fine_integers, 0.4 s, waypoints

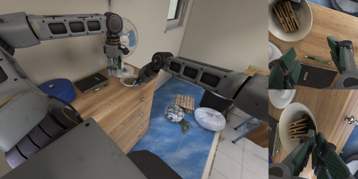R 482 395 81, -2 60 -80, 3 -80 -60, 6. L 398 501 166, -3 7 -100, -85 -53 -1, 68. Camera 88 62 454, 56 52 -64, 68 -74 0
48157,39529,8132,-24994,-400,114,630,39808,50075,16579,-27049,14945,934,6760

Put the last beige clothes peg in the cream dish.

48157,39572,8143,-24983,-398,107,0,34849,52377,18601,-27077,14945,942,8024
